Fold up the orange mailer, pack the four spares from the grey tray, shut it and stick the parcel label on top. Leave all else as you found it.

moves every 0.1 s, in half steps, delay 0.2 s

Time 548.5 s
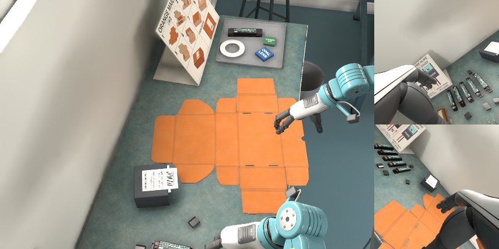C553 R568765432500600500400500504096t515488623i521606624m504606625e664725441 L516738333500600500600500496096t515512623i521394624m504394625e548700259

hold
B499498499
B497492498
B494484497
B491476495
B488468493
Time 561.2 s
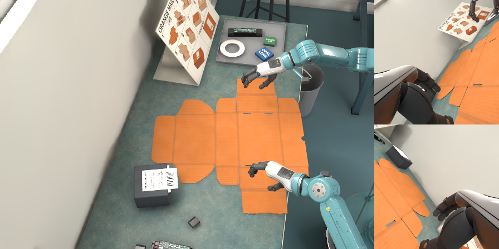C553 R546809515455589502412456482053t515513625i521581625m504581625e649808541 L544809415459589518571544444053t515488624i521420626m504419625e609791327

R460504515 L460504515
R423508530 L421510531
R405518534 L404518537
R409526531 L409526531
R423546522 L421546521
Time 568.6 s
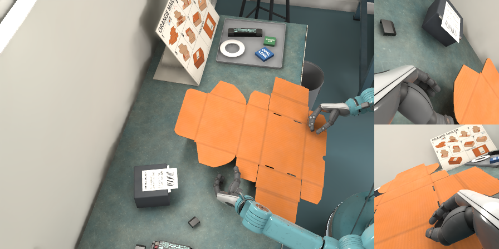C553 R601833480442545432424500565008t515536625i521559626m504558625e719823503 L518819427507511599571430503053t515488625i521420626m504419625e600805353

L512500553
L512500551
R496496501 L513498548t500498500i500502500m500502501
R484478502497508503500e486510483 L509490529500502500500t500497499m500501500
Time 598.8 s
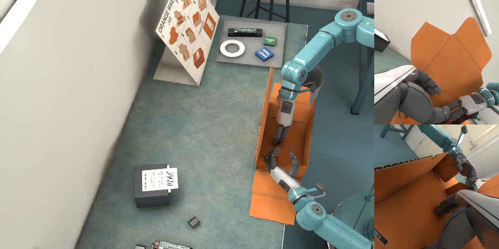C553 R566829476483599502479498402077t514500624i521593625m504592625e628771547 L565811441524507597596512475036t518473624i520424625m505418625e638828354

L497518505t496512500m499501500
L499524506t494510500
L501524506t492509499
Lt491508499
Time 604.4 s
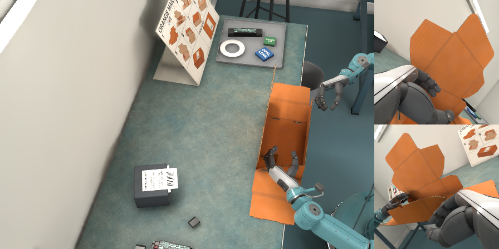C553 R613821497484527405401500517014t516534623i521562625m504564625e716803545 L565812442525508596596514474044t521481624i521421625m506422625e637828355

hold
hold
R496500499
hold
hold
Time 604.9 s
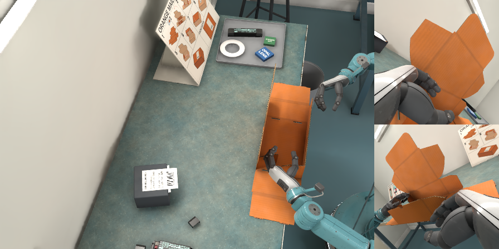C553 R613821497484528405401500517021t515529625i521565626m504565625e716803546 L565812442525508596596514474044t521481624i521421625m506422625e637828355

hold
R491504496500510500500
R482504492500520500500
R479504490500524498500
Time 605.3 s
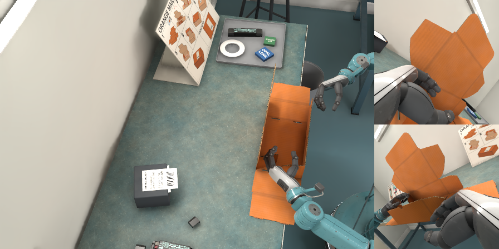C553 R613821497483528405402500517021t515529625i521565626m504565625e716803546 L564812442525508596596514474044t521481624i521421625m506422625e637828355

R476502495500522500500t500497500i500502500m500502500
R455500510500508500500t500495500i500504500m500504500
R432500524500492500500t500498500i500501500m500501500
R427500511500486500500t500494500i500506500m500507500
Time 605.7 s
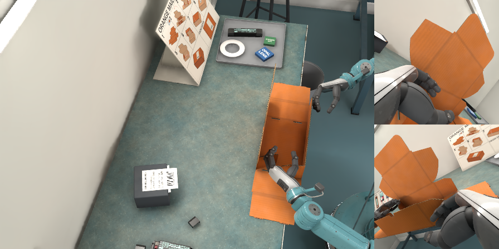C553 R608822495469527409405500532023t515528625i521566626m504566625e716801547 L565812442525508596596514474044t521481624i521421625m506422625e637828355

R437500486502490500500t500498500i500502500m500504500
R456502463502502500500t500493500i500507500m500510500
R474504451502510500500t500498500i500501500m500505500
R483500444500510500500t500497500i500505500m500503500e475510498
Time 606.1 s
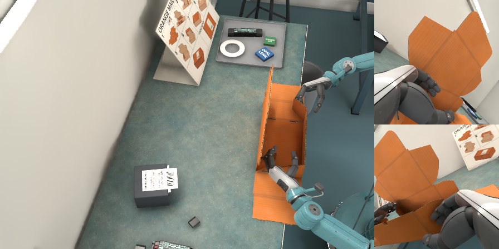C553 R594822495476528407403500525032t515523625i521570625m504571625e700806550 L564812442525508597596514474045t521481624i521421625m506421625e637828355

R483498446498508500500t500502500i500501500m500497500e489546460
R487500452498506500500t500504500i500498500m500499500e498562439
R492500459t501509499i500493500m500499500e501550444
R498502466e501534459
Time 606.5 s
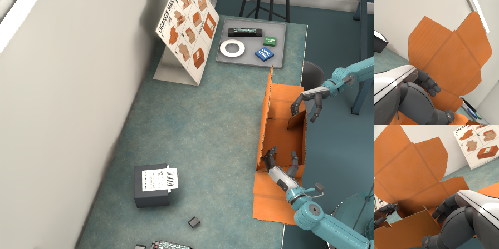C553 R590822485469527409405500532037t515521625i521574625m504574625e695809549 L564812441525508597596514474045t521481624i521421625m506421625e637828355

R503502470t500506499i500495499m500498500e503524469
R503502479t500505499i500495499m500497500e503516477
R501500485t500505499i500495499m500497500e501510485
Rt500505499i500495499m500497499e499504494
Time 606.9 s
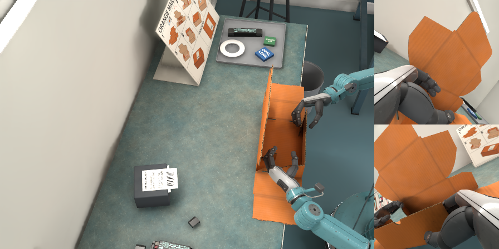C553 R590822478469527409405500533025t516530624i521567625m504573625e695818539 L564812441525508597596514474045t521481624i521421625m506421625e637828355

R499502496t500506499i500495499m500497499
Rt500506499i500494499m500497500
Rt500505499i500494499m500497500
Rt500506498i500493498m500496499
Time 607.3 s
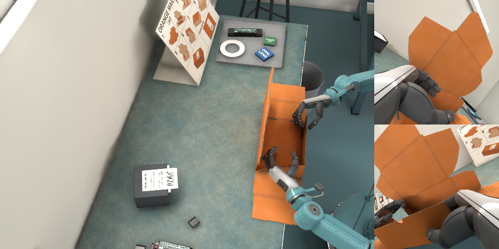C553 R590822476469527409405500533015t516536622i521564624m504569624e695819537 L564812442525508597596514474045t521481624i521421625m506421625e637828355

hold
R502500501500502500500t500499500i500497499m500499500
R503500505500504500500t499492502i500502501m500502501
R500500510500506500500t499482503i500510501m500507502
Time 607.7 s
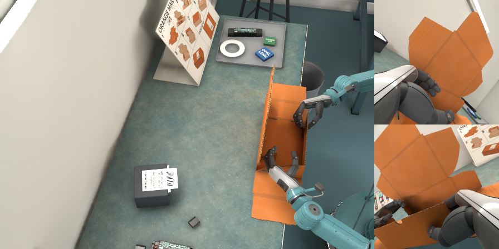C553 R590822476469527409405500533008t516540621i521561624m504565624e695819537 L564812442525508596596514474045t521481624i521421625m506421625e637828355

R498500517500506500500t499488502i500506501m500502501
R497502521500508500500t500488501i500509500m500506500
R500502527500512500500t500497500i500503500m500501500
R504502528500512500500t500493500i500508499m500506500
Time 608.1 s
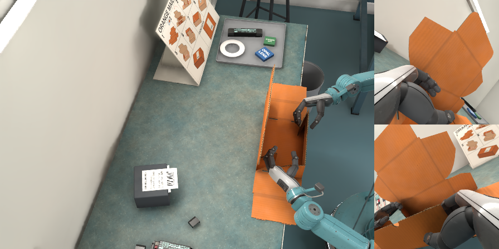C553 R590822479465527410407500536029t515526624i521570626m504569625e697820536 L564812442525508596596514474045t521481624i521421625m506421625e637828355

R507500529500510500500t500497500i499504500m500502500
R508500533t500493500i499508500m500507500
R510502541t500504500i500499500m500497500
R505504565i500490500m500494500
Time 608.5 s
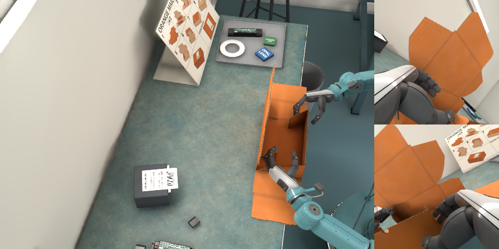C553 R591822485458527413410500544041t515520624i521578625m504574625e702819535 L564812442525508596596514474045t521481624i521421625m506421625e637828355

R496504581500496500500i500488500m500489500
R484500565500494500500t500504500i500489500m500495500
R476500538t500503500i500495500m500496500
R474502522500496498500t500503500i500497500
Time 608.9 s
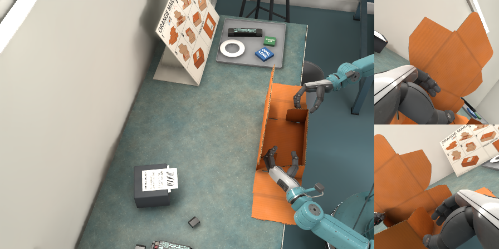C553 R592822499460527413409499542030t515524624i521569625m504568625e702805551 L564812442525508596596514474045t521481624i521421625m506421626e637828355

R477502524t500503500
R477502534502498500500t501504499i500496499m500498499
R479502525502496500500t500501500i500499500m500499500
R475502524500494500500t500503500i500498500m500499500
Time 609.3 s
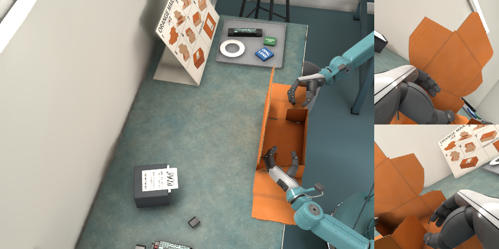C553 R587822505462527412408500540023t515527624i521565625m504565625e689786565 L564812442525508596596514474045t521481624i521421625m506421626e637828355

R462502531500492500500t501508498i500495498m500497499
R450502540500488498500t500500501i500501500m500501500
R441502545500486498500e438486500
R425500546500484498500t499496501
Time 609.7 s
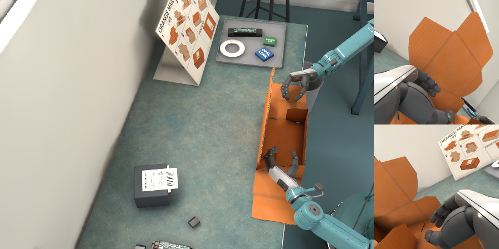C553 R580822511466527410406499535014t516533623i521561624m504563624e681780568 L564812442525508596596514474045t521481624i521421625m506421626e637828355

R410502546501482498500
R399500542502482500500
R397502532500484500500
R409500498500488500500
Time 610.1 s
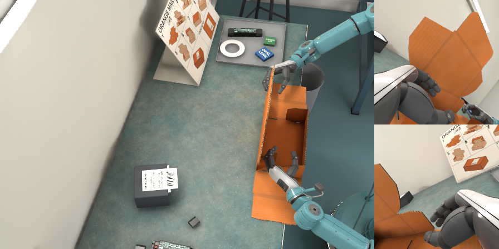C553 R564822521478527406403500523021t515529624i521564625m504565625e664777566 L564812442525508596596514474045t521481624i521421625m506421626e637828355

R429500467502492500500
R460500468
R483502488
hold
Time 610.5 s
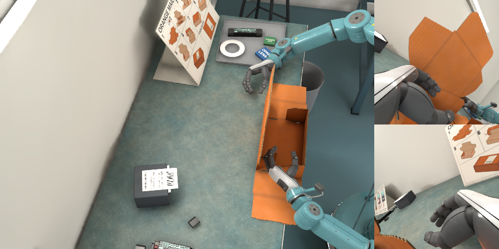C553 R548822518487527405401500513021t515529624i521564625m504565625e643780556 L564812442525508596596514474045t521481624i521421625m506421626e637828355

hold
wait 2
R500502502
R500504502
hold
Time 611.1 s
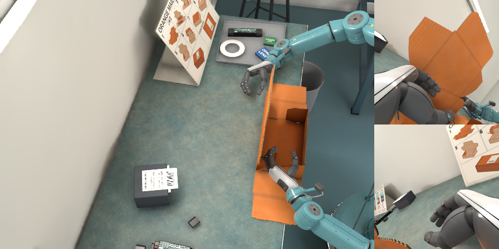C553 R547822518486528405401499514021t515529624i521564625m504565625e641780555 L564812442525508596596514474045t521481624i521421625m506421626e637828355

hold
hold
R489502463500496500500
R488502431500494500500t500497500i500503500m500503500
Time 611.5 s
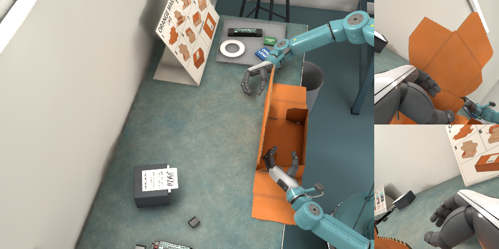C553 R547822518486528405401499514021t515529624i521564625m504565625e641780555 L564812442525508596596514474045t521481624i521421625m506421626e637828355

R520502444500502500500t500496500i500505500m500504500
R561502478500512500500t500498500i500503500m500502500
R567502480500514498500t500495500i500505500m500505500
R548500460500510498500t500496500i500502500m500502500
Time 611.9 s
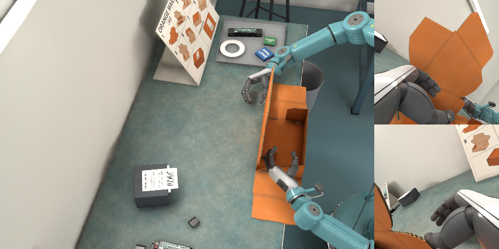C553 R550823508486528405401499514027t515526624i521568625m504568625e642781555 L564812442525508596596514474045t521481624i521421625m506421626e637828355

R520500446500500500500t500489500i500507500m500507500
R501502442500490500500t501493500i500502500m500502500
R491502443500486500500t501492500i500502500m500502500
R491502445500490500500t501500500i500497500m500497500
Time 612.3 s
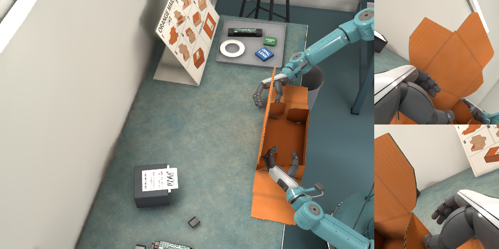C553 R558822500482528406402500519037t514522624i521573625m504573625e653782561 L565812442525508596595514474045t521481624i521421625m506421626e637828355

R489500451500494500500t501505500i500498500m500499500
R487502460t501512499i500495499m500498499
R483502469t501507500i500498500m500500499
R484502475t501505500i500498500m500499500
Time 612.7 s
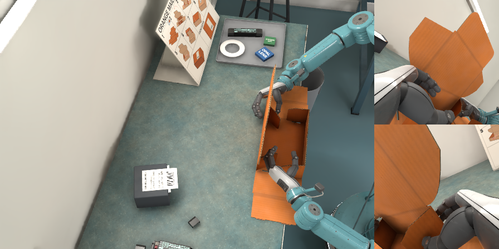C553 R556822489489528405401500512036t515521624i521572625m504572625e647783558 L564812442525508596596514474045t521481624i521421625m506421626e637828355

R485500481t500503500i500498500m500498501
R489500490t500505499i500497499m500497500
R493502496t501506499i500496500m500497500
R497502497t501507498i500496499m500497499
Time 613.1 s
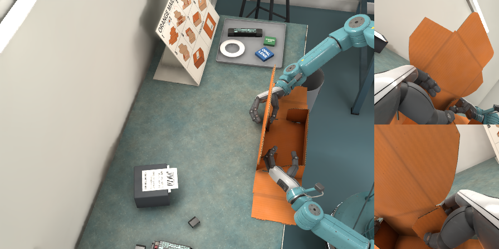C553 R554822484489528405401500512027t515527624i521568625m504570625e643784555 L564812442525508596596514474045t521481624i521421625m506421626e637828355

R498502499t501507498i500496499m500497499
Rt501507499i500496499m500497500
Rt501506499i500496500m500497500
Ri500497500
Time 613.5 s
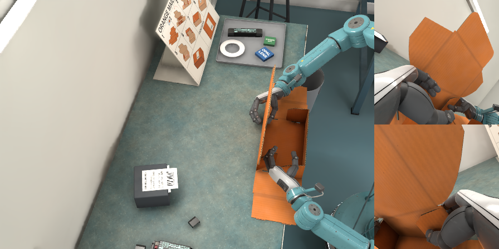C553 R553823484489528405401500512016t516534622i521563624m504567624e643784555 L564812442525508596596514474045t521481624i521421625m506421626e637828355

R497502505t500501500i500501500m500499500
R496502509500496500500t499494501i500505501m500503501
R501502512t499486502i500511502m500508501
R508500515500494500500t499491502i500506502m500503501
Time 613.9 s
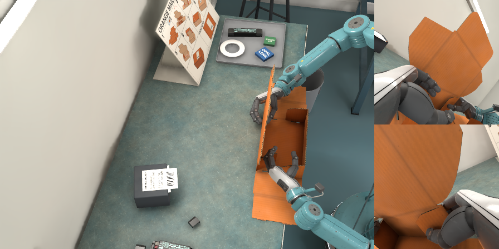C553 R553823484489528405401500512013t516535623i521561624m504564624e643784555 L564812442525508597596514474045t521481624i521421625m506421626e637828355

R508500519500492500500t500488501i500508501m500506501
R507502523500488500500t500494500i500502500m500501500
R506502527500488498500t500490500i500506500m500507500
R505500532500490498500t500497500i500501500m500501500
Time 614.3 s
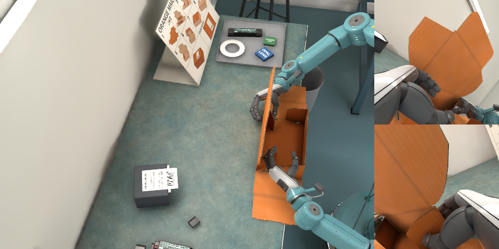C553 R555823488494528404400499506036t515520625i521571626m504571626e643782556 L564812442525508596596514474045t521482624i521421625m506421626e637828355

R504502534500494500500t500495500i500506500m500506500e497486503
R502502534t500496500i500507500m500507500
R501502522t500497500
hold
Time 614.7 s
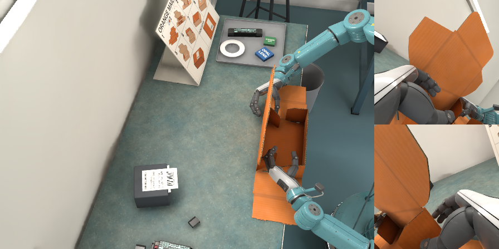C553 R557823495500528404400500500047t515514625i521576626m504576626e642779556 L564812442525508596596514474045t521482624i521421625m506421626e637828355

hold
R498500500
R499500504500500502500t500505500i500497500m500497500
R508498527505504513500t500510500i500492500m500491500
R518498549510508526500t500513500i500488500m500487500
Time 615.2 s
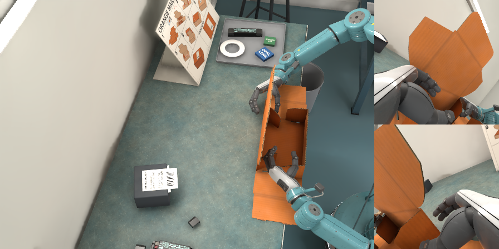C553 R557823497500528404400500500054t515512625i521581626m504581626e642779557 L564812442525508596596514474045t521482624i521421625m506421626e637828355

R522496561512510532500t500512500i500487500m500487500 L500514502
R526496558512510534500t500511500i500493500 L500510502m499499500
R534496548514510534500t500504500i500493500m500494500 L500506500t494505500i500498500m499498500
R545498537514510534500i500497499m500499499 L502502500t495506500i500497500m499497500
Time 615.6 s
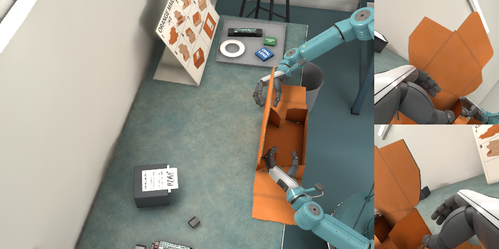C553 R560822505490533406401484505029t515525625i521569626m504569626e650780560 L564812442525508596596514474045t521482624i521421625m506421626e637828355

R557500524512510534500t501506498i500493498m500497499 Lt496507500i500496500m499496500
R565500514512510534500t500502500i500499500m500498500 Lt496506500m498497500
R568500511512510534500t500505499i500497500m500498500 L500506502t495505500
R568502509514510536500t501509498i500494499m500497499
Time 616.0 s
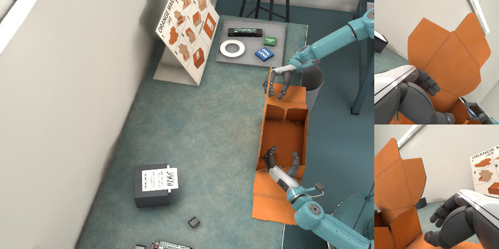C553 R568821514474538411409459509017t515530624i521562625m504564625e664783564 L565811441525508597596513474052t519486625i521418625m506418625e637828355

R566506511514508536500t500499500i500501500m501500500 Lt495504499
R567508513512508534500m500501501 Lt496499500i500503501m499503500
R566510518512510534500m500501501 L500510502t497495499i500504500m499502499
R562512520512510534500 L500512502t498486498i500509499m499505499
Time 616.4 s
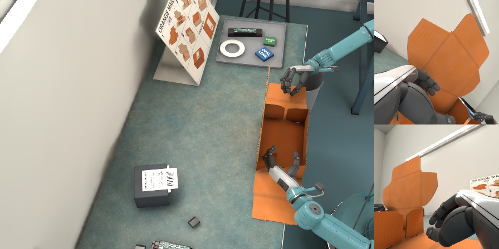C553 R583822516458538418424436510007t516537623i521558625m504561625e679784566 L564811442525508597596513474057t518489625i521417625m505417625e637828355

R561514523514510534500 L500512502t499478496i500514498m499508499
R561516525514510534500 L500514500t498486498i500509499
R560516527512508534500 L500514500t497498500i500501500m499502500
R557518526512508534500 L500516502t497507502i500495501
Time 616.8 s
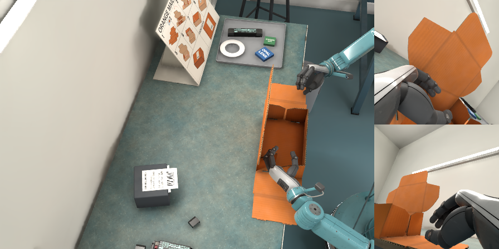C553 R596824521443533425443418508015t515532624i521562625m504562626e687783566 L565812442525508597596514474036t519475623i521427624m505422625e637828355

R548526520514508534500e503520493 L500520502t497510502i500494501m499499501
R536536512514510534500 L500520502t496510501m499498500
R518550506512510534500 L500520502t495509500i500497500
R504562499512508534500 Lt495509500i500497500m498499500
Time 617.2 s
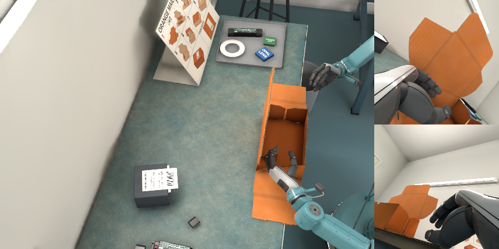C553 R608827527430524433465406502015t515532624i521562625m504562626e690785565 L564812441524508597596514475033t520473624i521426625m506423625e638828355

R485566495514508534500
R470560495513508530500 Lt494508500i500498500m498498500
R452534497508506517500
R442508499
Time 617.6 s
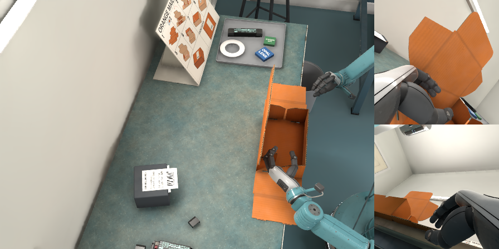C553 R609838528421511440491401495015t515532624i521562625m504562626e686801558 L564812442525508597596514474040t522477624i521423625m506422625e637828355

R457498502500502500500 Lt494507501
hold
hold
Lm498499501
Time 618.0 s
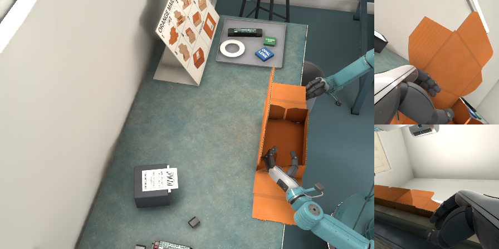C553 R599842528419506442499400492015t515532624i521562625m504562626e677809551 L564812442525508596596514474043t522479624i521422625m506422625e637828355

R498500500
R499492504 Li500499500
R499480506t500497500i500503500m500503500
R499468504502500500500
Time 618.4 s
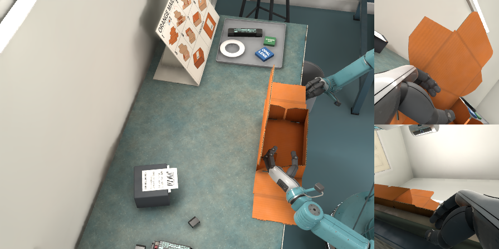C553 R599842528419506442498400492015t515532624i521562625m504562626e677809551 L564812442525508596596514474045t522481625i521422625m506421625e637828355

R499460502m500503500
R495452497502500500500t500496500i500503500m500505500
R488446493504498499500t500497500
R477442489504494499500t500495500i500505500m500508500
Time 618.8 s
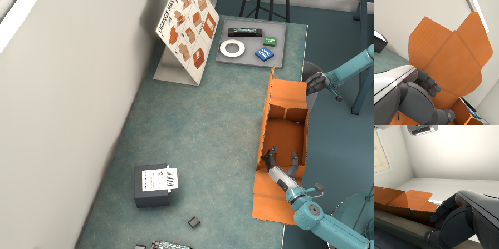C553 R599835528418507443498400491021t515529624i521565625m504564625e680804555 L564812442525508596596514474045t522481625i521421625m506421626e637828355

R466442485504490499500t500498500i500503500m500506500e488464521
R460442478503488497500t500495500i500505500m500509500
R459444473503488497500t500497500i500503500m500506500
R461450466503488497500t500494500i500506500m500508500
